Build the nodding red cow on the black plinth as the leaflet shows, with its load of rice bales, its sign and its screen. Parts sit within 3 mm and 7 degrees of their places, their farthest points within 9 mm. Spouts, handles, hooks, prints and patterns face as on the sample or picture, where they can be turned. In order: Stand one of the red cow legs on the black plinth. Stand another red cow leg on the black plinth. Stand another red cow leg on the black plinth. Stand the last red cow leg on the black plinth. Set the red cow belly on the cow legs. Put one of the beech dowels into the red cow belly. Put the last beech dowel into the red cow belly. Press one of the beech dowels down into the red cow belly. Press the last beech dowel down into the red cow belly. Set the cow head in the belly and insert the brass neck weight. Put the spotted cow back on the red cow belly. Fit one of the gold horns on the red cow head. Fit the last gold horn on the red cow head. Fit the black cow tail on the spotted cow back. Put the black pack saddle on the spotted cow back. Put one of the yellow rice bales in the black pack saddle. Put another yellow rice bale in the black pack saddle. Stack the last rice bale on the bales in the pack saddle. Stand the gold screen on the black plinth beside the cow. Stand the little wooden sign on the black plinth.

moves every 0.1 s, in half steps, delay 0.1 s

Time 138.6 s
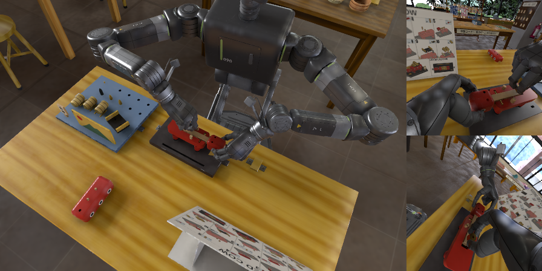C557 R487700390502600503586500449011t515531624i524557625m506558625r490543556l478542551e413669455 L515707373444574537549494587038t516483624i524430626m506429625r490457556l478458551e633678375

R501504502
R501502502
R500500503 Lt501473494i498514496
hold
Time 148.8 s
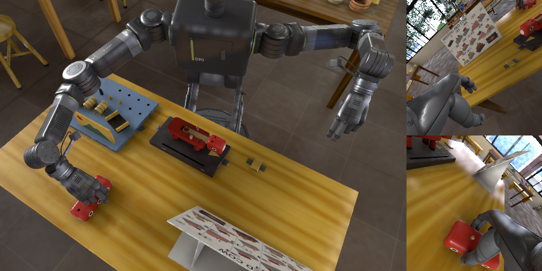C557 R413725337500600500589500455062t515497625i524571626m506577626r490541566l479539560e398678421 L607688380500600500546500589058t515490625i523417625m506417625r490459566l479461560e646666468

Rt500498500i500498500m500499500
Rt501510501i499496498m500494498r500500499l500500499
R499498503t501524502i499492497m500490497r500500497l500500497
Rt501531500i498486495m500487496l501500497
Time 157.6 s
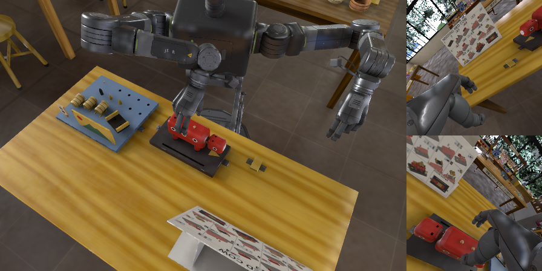C557 R491690385496600502445499416073t515500625i524589625m506589625r490540564l479539559e429626413 L607688380500600500546500589058t515490625i523417625m506417625r490459566l479461560e646666468

Rt500504500
hold
R499500503
hold
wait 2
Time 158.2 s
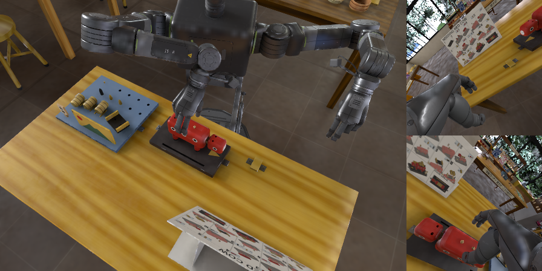C557 R491690385495600502445499416069t515504625i524589625m506589625r490540566l478539559e429626413 L607688380500600500546500589058t515490625i523417625m506417625r490459566l479461560e646666468

Rm500499500
Rt500496500i498505501m499488498
Rt500490500i495511500m498467482
Rt500486499i494513499m499460463
Rt500488498i493511498m501470459
Rm501487472
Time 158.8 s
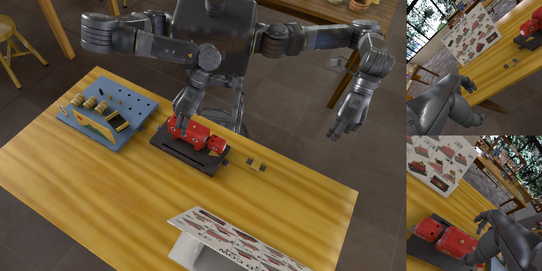C557 R491690385496600502445499416068t515493624i518602625m505550598r490540566l478539559e429626413 L607688380500600500546500589058t515490625i523417625m506417625r490459566l479461560e646666468

Ri498502499
Rm500499494
Rt500499500m500500495
hold
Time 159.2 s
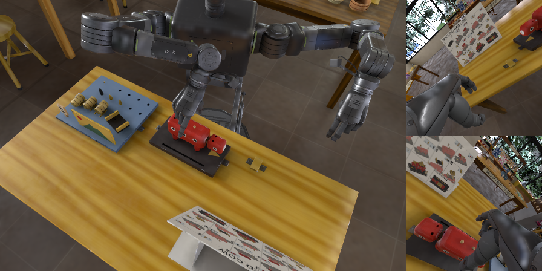C557 R491690385495600502445499416071t515488623i515605624m506543577r490540566l478539559e429626413 L607688380500600500546500589058t515490625i523417625m506417625r490459566l479461560e646666468

hold
B494500496
B481501487
B465502478
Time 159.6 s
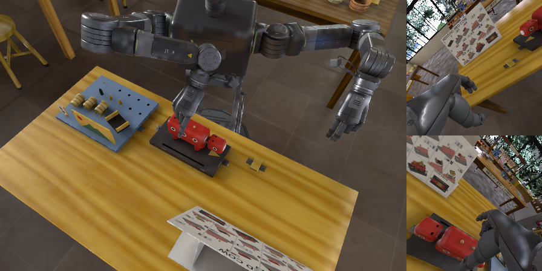C557 R490690386496600503445500417072t515488623i515605623m506543574r490540566l478539559e429626417 L607689380500600501547500588058t515490625i523417625m506417625r490459566l479461560e647666470

B455502472
B453502470
B458501473
B470501481
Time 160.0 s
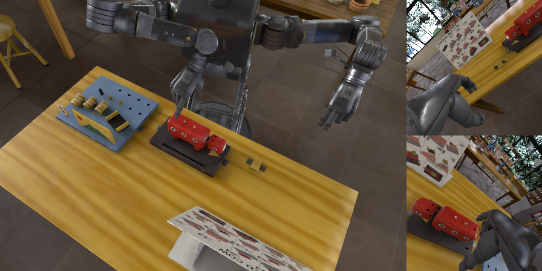C557 R487689409496600502438499422072t515488623i515605623m506543574r490540566l478539559e428626444 L603688393500600499554501584058t515490625i523417625m506417625r490459566l479461560e650665477

B487501491
hold
hold
hold
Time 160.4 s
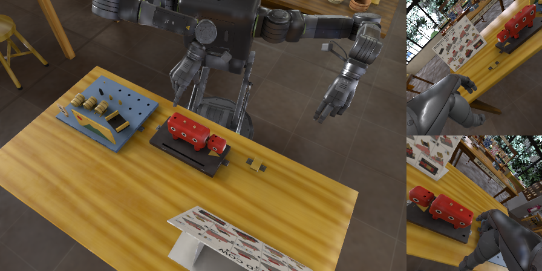C557 R486690413496600503436499423072t515488623i515605623m506543574r490540566l478539559e429626448 L601689394500600500557500582058t515490625i523417625m506417625r490459566l479461560e650665477

hold
hold
hold
hold
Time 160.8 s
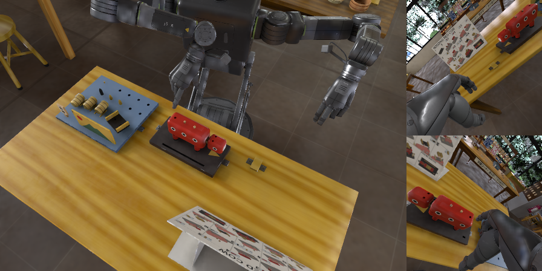C557 R486690413496600503436499423072t515488623i515605623m506543574r490540566l478539559e429626448 L601688395500600500557500582058t515490625i523417625m506417625r490459566l479461560e650665478

hold
hold
hold
hold
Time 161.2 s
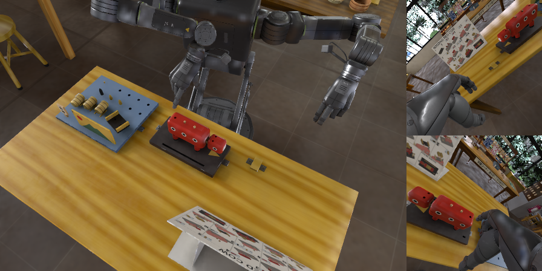C557 R486690413496600503436499423072t515488623i515605623m506543574r490540566l478539559e429626448 L601688395500600500557500582058t515490625i523417625m506417625r490459566l479461560e650666478

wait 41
R497486502500492500500t500509502i500490502 L496484500504500507500t500504500i500495500m500495500
R495476503500482500500t500514502i500484502 L489474498510498515500t500507500i500492500m500493500
R480480506499472498500t500516501i500483501 L462480489514498522500
R462494508501466497500t500511500i500487500 L429494479517498527500
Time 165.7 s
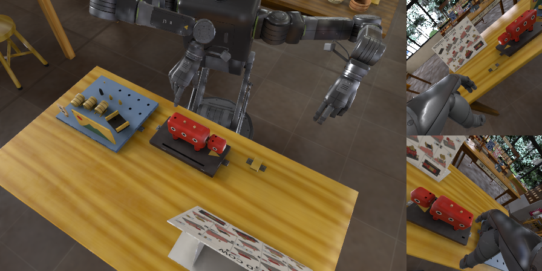C557 R486687413496600502442499418055t515498625i515593625m506543574r490540566l478539559e424625451 L600685394493600504556501583069t515495625i523411625m506412625r490459566l479461560e650665474

R435512513501464497500t500509500i500488500 L403506474519498526500
R414524517501464497500t500511500i500487500 L392512472516498521500
R407530521499464498500t500512500i500488500e392550580 L389516471512498519500
R410532522499464498500t500510500i500495500e402554591 L389518471509498518500
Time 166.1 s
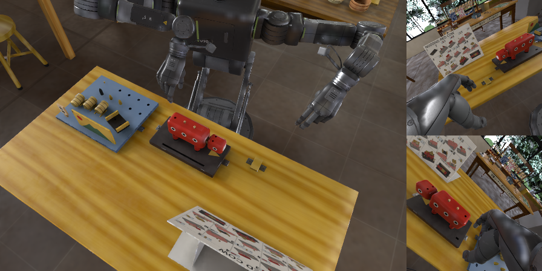C557 R472690416497600502465500406033t515512625i515577625m506543574r490540566l478539559e403634464 L579687389476596516555500584073t515497625i523410625m506410625r490459566l479461560e648665459

R417530522500464500500t500509500i500495500e410558597 L393518473509498518500
R421530522502462499500t500500499e422562604 L393518473512498519500
R422528523501462497500t501509498i501486497m500500498r500500498l501500499e436562612 L393518473513498520500
R422528526499462498500t500503500i499499500m500501500r500500501l501500500e444562621 L393520473513498520500
